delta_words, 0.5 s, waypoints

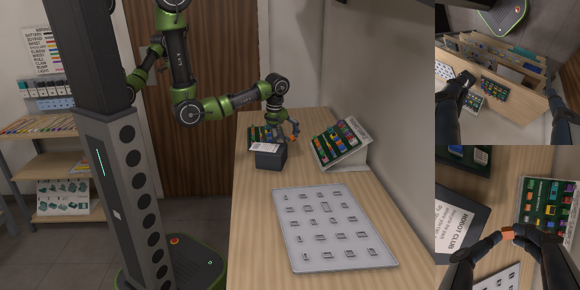R 245 552 1144, 52 84 14, 83 -54 14, 15, tips 0 -16 144, 12 16 146, -12 16 146. L -222 408 1569, 36 88 -31, -6 36 93, 126, tips 0 75 145, 12 -74 147, -12 -74 147. Base. Camera 679, -4 44 90, 99 10 0

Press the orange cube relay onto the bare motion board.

R left 13 up 1 away 67 tipnear 22 ccw 61 tipleft 1 close 15t500509497i500492497m500492497 L tipaway 0 B500500500
